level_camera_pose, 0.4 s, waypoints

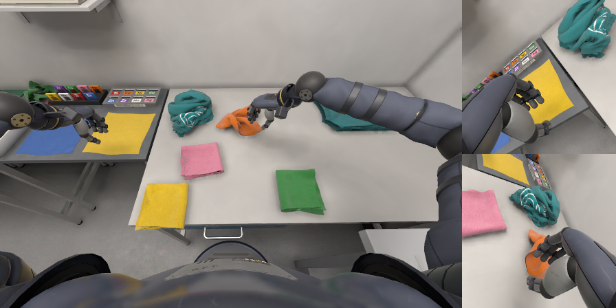R 99 446 437, -5 100 4, -78 -6 62, 33, tips 15 23 124, 21 71 126, 4 71 125, -12 72 122, -27 74 109. L -431 425 363, 0 100 0, 0 0 -100, 31, tips 15 -24 124, 21 -70 125, 4 -70 125, -12 -71 121, -28 -73 109. Base. Head 0 56. Camera 1428, 0 83 56, 100 0 0
R525612359495600504422494562033t500500500i500500500m500500500r500500500l500500500 L392606341500600500500500400031t500500500i500500500m500500500r500500500l500500500 B500500500 E500500

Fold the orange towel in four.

R557619377495600507442491581033l500501500 Lr500499500
